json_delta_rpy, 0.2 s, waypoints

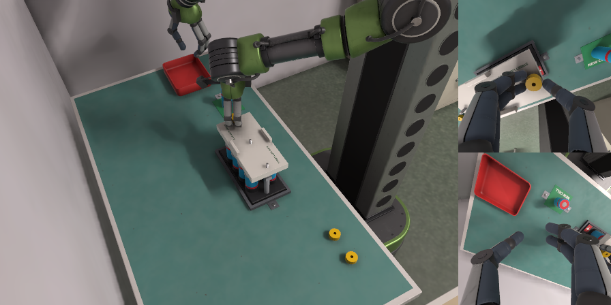R 363 -285 904, 0 0 -100, -58 82 0, 35, tips 0 -26 145, 12 26 146, -12 26 146. L 344 -52 834, 1 1 -100, -52 -85 -1, 25, tips 0 21 145, 12 -21 147, -12 -20 146. Base. Camera 635 618 1557, -24 -60 -76, -90 43 -6

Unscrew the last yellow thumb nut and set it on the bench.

{"right": {"position": {"x": 0.2, "y": -0.1, "z": -0.1}, "thumb": {"thumb_x": 0.0, "thumb_y": -0.3, "thumb_z": 0.1}, "index": {"index_x": 0.0, "index_y": 0.4, "index_z": 0.1}, "middle": {"middle_x": 0.0, "middle_y": 0.4, "middle_z": 0.1}}, "left": {"position": {"x": -0.7, "y": -0.4, "z": 1.4}, "rotation": {"roll": -0.5, "pitch": 0.3, "yaw": -42.0}, "grip": 0.22, "thumb": {"thumb_x": 0.0, "thumb_y": 1.8, "thumb_z": 0.1}, "index": {"index_x": 0.0, "index_y": -0.8, "index_z": 0.0}, "middle": {"middle_x": 0.0, "middle_y": -0.7, "middle_z": 0.0}}, "base": {"forward": 0.1, "left": -0.2, "turn_left": 0.0}}
